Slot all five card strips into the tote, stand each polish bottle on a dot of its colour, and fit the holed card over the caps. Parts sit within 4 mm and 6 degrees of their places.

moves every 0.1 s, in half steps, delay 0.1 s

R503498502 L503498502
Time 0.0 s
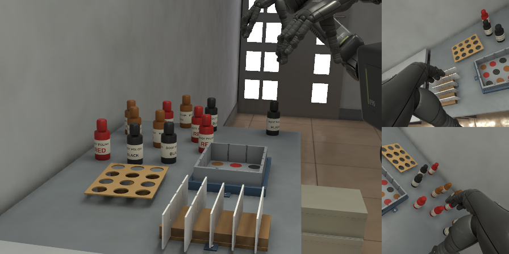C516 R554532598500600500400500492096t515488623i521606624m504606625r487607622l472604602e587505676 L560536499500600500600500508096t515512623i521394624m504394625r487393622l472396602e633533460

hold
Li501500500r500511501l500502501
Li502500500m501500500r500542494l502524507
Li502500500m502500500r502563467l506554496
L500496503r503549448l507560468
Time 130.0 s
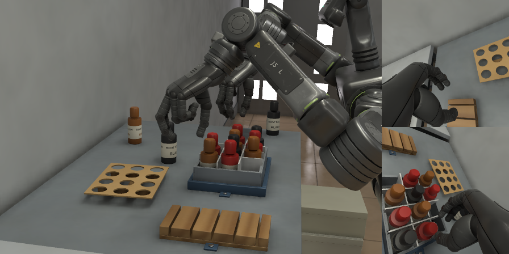C516 R527578559498600500413498451031t514522625i525567626m505568626r490541557l478541551e567526650 L498570478500600500598500522044t515483624i523424625m506424625r490460566l478461560e570568443

R393498581498534499500t501497500r500499505l501499503e494518515
R386500588498538499500l501499505
R385498590500538500500r500500502l500499504
R385496590500538500500r500500502l500499504
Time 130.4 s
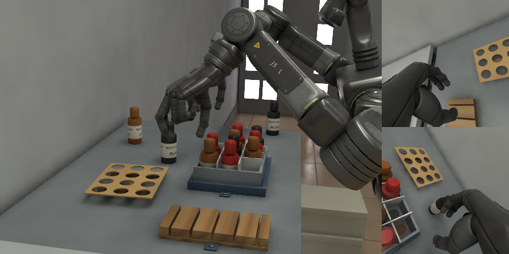C516 R506578574499600500404499471044t515517625i524576626m506576626r490540562l479539557e566529653 L497570478500600500598500522044t515483624i523424625m506424625r490460566l478461560e570568443

R387498587500536500500r500500502l500500502
R387498587500536500500r500500502
R386498588500536500500r500500502
R384496587499538502500
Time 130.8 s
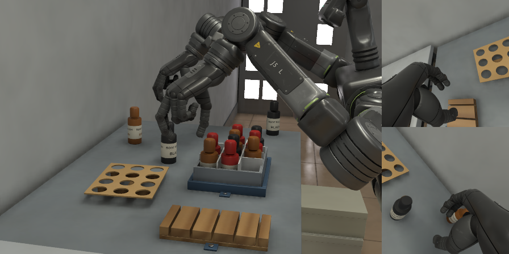C516 R481577592500600500400500498044t515517625i524576626m506576626r490540565l478539559e561534650 L498570478500600500598500522044t515483624i523424625m506424625r490460566l478461560e570568443

R388500585502536501500
R405502572502532501500
R426508556502524501500
R457520533500516503500
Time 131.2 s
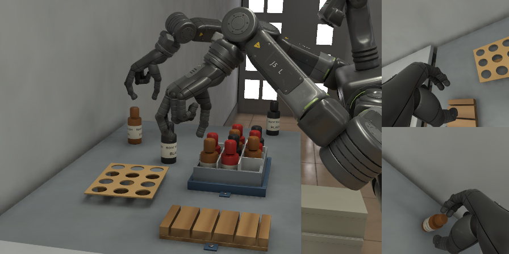C516 R463578604501600500401501517044t515517625i524576626m506576626r490540566l478539559e555541639 L497570478500600500598500522044t515483624i523424625m506424625r490460566l478461560e570568443

R481530516
R498524506
hold
hold
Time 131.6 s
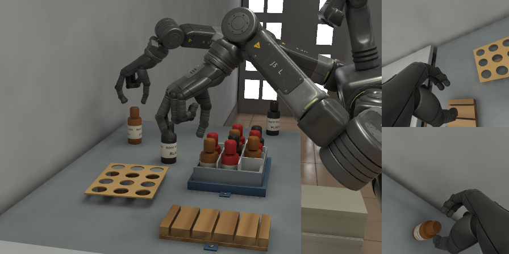C516 R459583608500600500402500522044t515517625i524576626m506576626r490540566l478539559e554544638 L498570478500600500598500522044t515483624i523424625m506424625r490460566l478461560e570568443

hold
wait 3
R504496501
hold
hold
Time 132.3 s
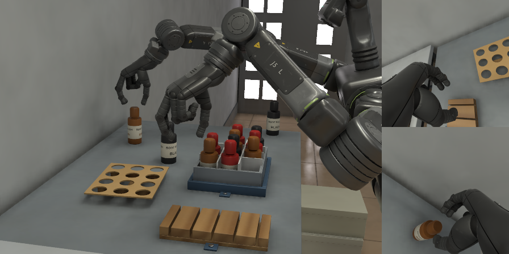C516 R459583607500600500402500522044t515517625i524576626m506576626r490540566l478539559e554543638 L498570478500600500598500522044t515483624i523424625m506424625r490460566l478461560e570568443

hold
R504518501t500503500i500496500m500496500
R504536501t500505500i500494500m500494500
R504544501t500505500i500494500m500494500
R502532501t500505500i500494500m500494500
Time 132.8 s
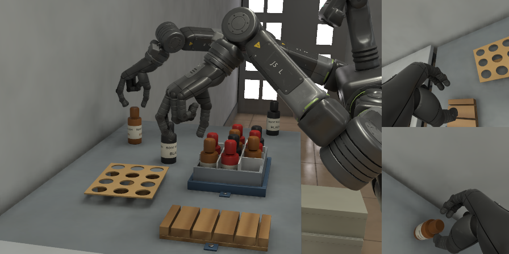C516 R459587607500600500402500522036t515520625i524572626m506572626r490540566l478539559e554545640 L498570478500600500598500522044t515483624i523424625m506424625r490460566l478461560e570568443

R503516500t500504500i500494500m500494500
Rt500505500i500494500m500493500
R503498502t500505500i500494500m500493500
Rt500505500i500494500m500493499
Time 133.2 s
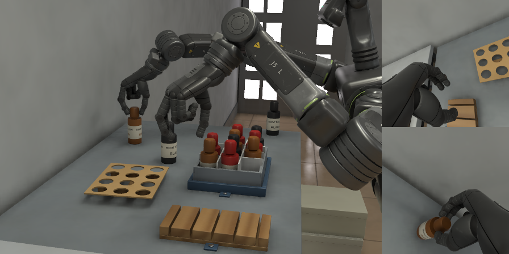C516 R459590607500600500402500522024t515526625i524564626m506564626r490540566l478539559e554546640 L498570478500600500598500522044t515483624i523424625m506424625r490460566l478461560e570568443

Rt499500500m500499499
R503496500t500511497i499495498m500494497r500500499
R506482499t502522493i498492496m499490495r500500497l501500497
R511466495500498500500
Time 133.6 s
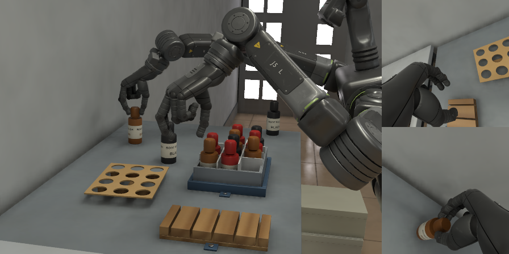C516 R459590607500600500402500522020t515527624i524562625m506562626r490540565l479539559e554546640 L497570478500600500598500522044t515483624i523424625m506424625r490460566l478461560e570568443

R529448479500490500500t502519494r500500497
R553448459500480500500i499491497r500500497l501500498e521456519
R579452436500470500500t501520494i499489497m500489496l501500498
R600464421498464499500t501523493i498488497m500488495r500500497l500500498
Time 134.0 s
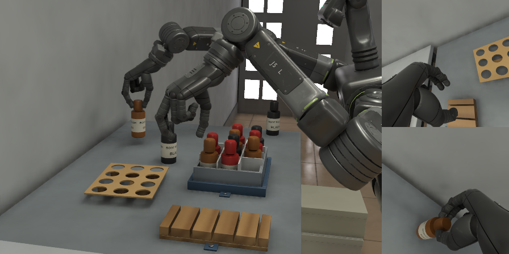C516 R465582602500600500401500513019t516528624i524562625m506562626r490540561l479539556e558538644 L497570478500600500598500522044t515483624i523424625m506424625r490460566l478461560e570568443

R608472413498460499500t502525491i498487496m500487494l500500498
R611474412498458499500t502526491r500501497l500500498
R611472409500458500500l500501498
R612472408500458500500
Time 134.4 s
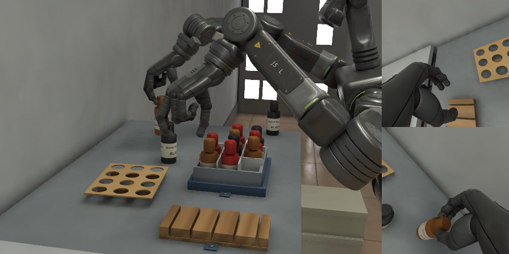C516 R486577586500600500401500488019t516528624i524561626m506562626r490540558l479539553e563532650 L498570478500600500598500522044t515483624i523424625m506424625r490460566l478461560e570568443

R611472409498458499500
R612472410498458499500r500501499l500501499
R606472416498460499500e509476484
R595476425500464500500
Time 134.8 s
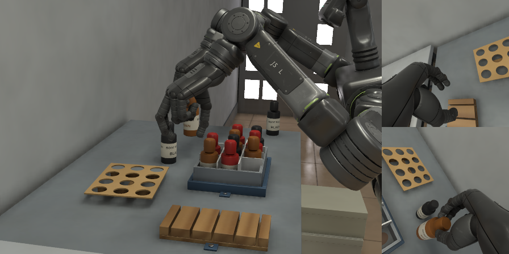C516 R506572569499600500408499462019t516528624i525561626m506562626r490541557l478541552e565528650 L498570478500600500598500522044t515483624i523424625m506424625r490460566l478461560e570568443

R573482442500472497500r499501499l500501499
R549486461500482497500
R524492483
R511496495500496500500
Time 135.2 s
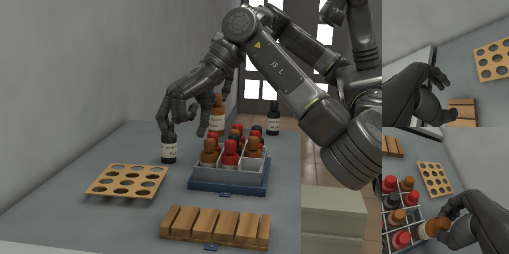C516 R519569559500600500415500447019t516528624i525561626m506562626r490542556l478542551e566526647 L498570478500600500598500522044t515483624i523424625m506424625r490460566l478461560e570568443

hold
R502496501
hold
R503502500499500502500
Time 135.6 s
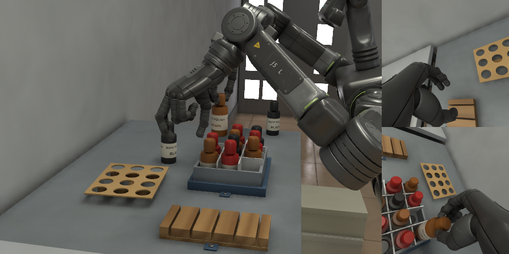C516 R519569559500600500416500446019t516528624i525561626m506562626r490542556l478542551e566526647 L498570478500600500598500522044t515483624i523424625m506424625r490460566l478461560e570568443

R504514501498500503500
R503528502
R502542504
R503556502
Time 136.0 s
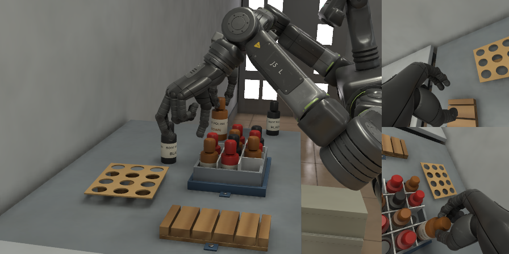C516 R520576559499600499416499446019t516528624i525561626m506562626r490542556l478542551e565528648 L498570478500600500598500522044t515483624i523424625m506424625r490460566l478461560e570568443

R503572502
R502572501
R502558501
R503536500
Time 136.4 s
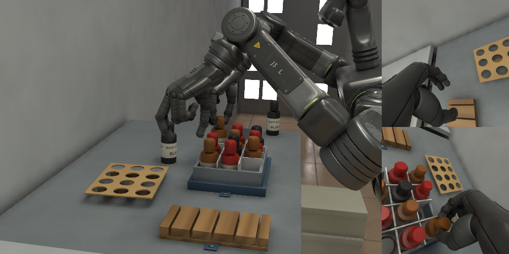C516 R519588559499600499416499446019t516528624i525561626m506562626r490542556l478542551e562533649 L497570478500600500598500522044t515483624i523424625m506424625r490460566l478461560e570568443

hold
hold
R503498502
hold
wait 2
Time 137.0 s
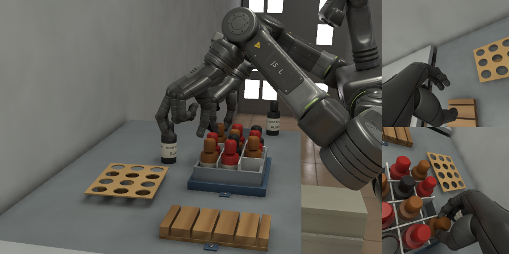C516 R520590559499600499416499446019t516528624i525561626m506562626r490542556l478542551e562534649 L498570478500600500598500522044t515483624i523424625m506424625r490460566l478461560e570568443

Rt501513497i498493498m500494498 L502498518500504500500
R502494501t501500500i500499500m500499500 L498500540500510500500
R502480501t500499500i500501500m500501500e506486495 L493502579500520500500
R502460504t500499500i500502500m500502500 L490504608500530500500
R505432511499502502500t500499500i500502500m500502500 L487506633500536500500
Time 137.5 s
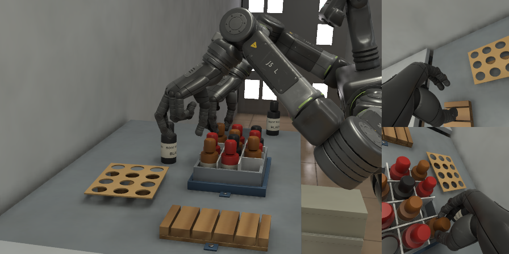C516 R520588558499600500416499446023t516525625i525563626m507563626r490542556l478542551e563532649 L496571487500600500599500514044t515483624i523424625m506424625r490460566l478461560e564568446

R512416525499506502500t500498500i500503500m500502500 L487506643500540500500
R524432559500512500500t500493499i500509499m500509499r500500503l500499503 L485508649502540501500
R537462593500516500500t499491499i499512499m500512499r500499504 L487508650502540501500
R547490621500522500500t499494500r500498507l501498506 L485508649500540500500e430500575
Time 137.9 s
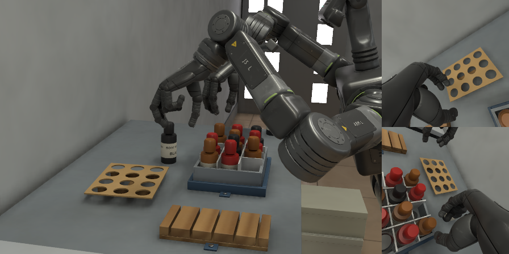C516 R522575565498600499413498450034t516521624i524569625m507570625r490542558l478541552e569527657 L493573514500600500599500488044t515483624i523424625m506424625r490460566l478461560e549569458

R553500633500524500500t500498500m500504500r500499505l501499503 L485506649500540500500e433496580
R555502637501526498500r500500504e580506601 L486506647502540501500
R555504640501526498500r500500502l500500502e591516604 L486508647502540501500
R554504639501526498500r500500502e596524597 L486508644502538501500
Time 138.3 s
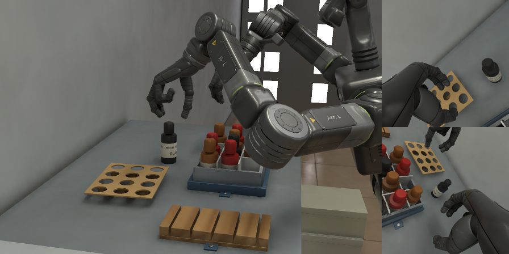C516 R531575590498600499407498464044t515517624i524576625m507576625r490540564l478540556e584528677 L489575542500600500593500463044t515483624i523424625m506424625r490460566l478461560e536568474

R555506640501526498500r500500502e602536594 L485506646500540500500
R555506640501526498500l500500501e606546585 L485508646500540500500
R555506640501526498500e611558579 L485508646502540501500
R554504639501526498500e612566567 L485508646502538501500
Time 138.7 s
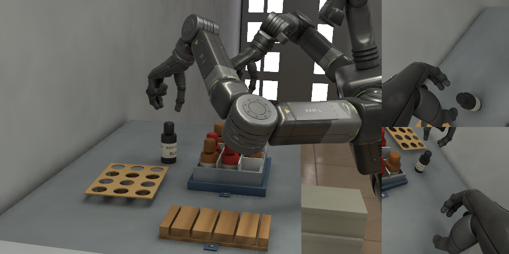C516 R541577620498600499401498483044t515517624i524576625m507576625r490540566l478540559e604536695 L485577573501600499578499437044t515483624i523424625m506424625r490460566l478461560e528568494

R555502637501526498500e614572556 L486506644502538501500
R555502637501526498500l501499501e615578545 L486506637500538503500
R553504636501526498500e612580533 L488508624500534503500
R553504636501526498500 L489506595502526501500
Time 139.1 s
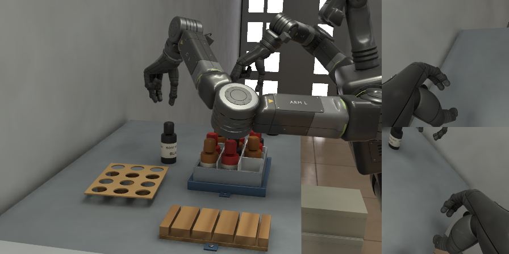C516 R551578647499600499400499500044t515517624i524576625m507576625r490540566l479539559e626551705 L482579599500600499560499420044t515483624i523424625m506424625r490460566l478461560e525566517

R552502635501526498500 L492500563502518501500
R551502629501524498500 L496498527
R547502621501522498500 L500498507
R536500594501518498500
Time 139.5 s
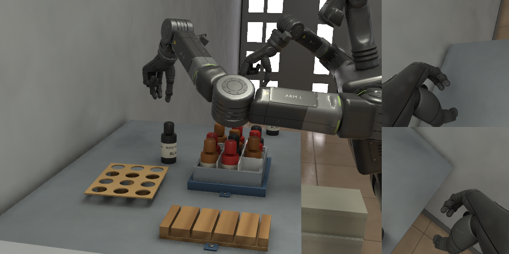C516 R559579669499600499401499514044t515517624i524576625m507576625r490540566l479539560e643567706 L480579608500600499554499416044t515483624i523424625m506424625r490460566l478461560e525564525

R525500565503514500500
R512498531
R505498511
hold
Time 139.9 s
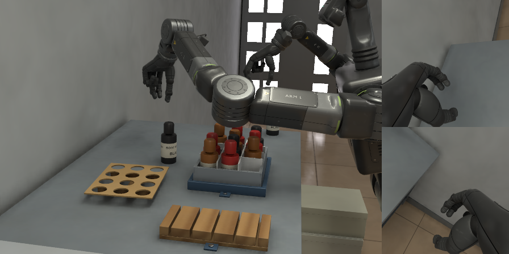C516 R563579681500600500402500522044t515517624i524576625m507576625r490540566l479539560e648571705 L480579608500600499554500416044t515483624i523424625m506424625r490460566l478461560e525565525

hold
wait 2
R501496496
R499496494 L502496494
hold
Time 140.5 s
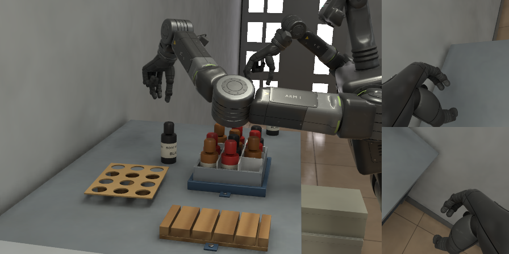C516 R563579681500600500402500522044t515517624i524576625m507576625r490540566l479539560e648571705 L480579608500600499554500416044t515483624i523424625m506424625r490460566l478461560e525565525

R501498496
L501498498
hold
R501496498 L501496498
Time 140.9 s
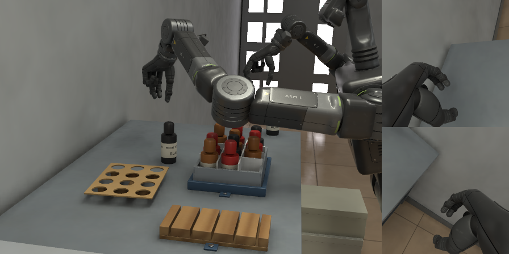C516 R563579680500600500402500522044t515517624i524576625m507576625r490540566l479539560e647571705 L480579607500600499554500416044t515483624i523424625m506424625r490460566l478461560e525565525

R504482498e507482497 L505482496502500501500e506500512
R505462496e512458496 L507460497e515492523
R508442496500500503500e518434496 L508438496500500503500e526476533
R505438496e515428496 L505434496e529462535
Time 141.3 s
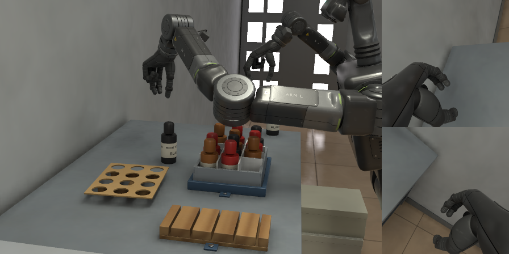C516 R563574680499600500402499522044t515517624i524576625m507576625r490540566l479539560e649564705 L481573607499600500554501416044t515483624i523424625m506424625r490460566l478461560e528563528

R501440498e510430497 L502442497e532458535
R497450498e504434498 L498454499e530458534
R496464499501500498500e507442497 L496470499500500497500e529466528
R496482499500500497500e506462499 L494488498e521484525
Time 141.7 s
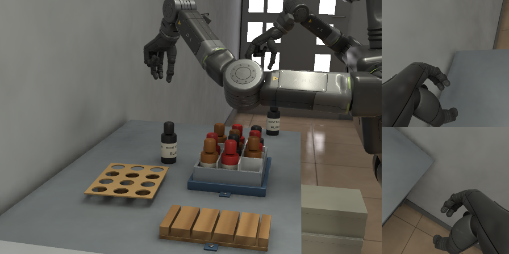C516 R563564680499600500402499522044t515517624i524576625m507576625r490540566l479539560e651552704 L481563607499600500554500416044t515483624i523424625m506424625r490460566l478461560e533555534

R498496499 L498500499e512500518
L500506497
hold
hold
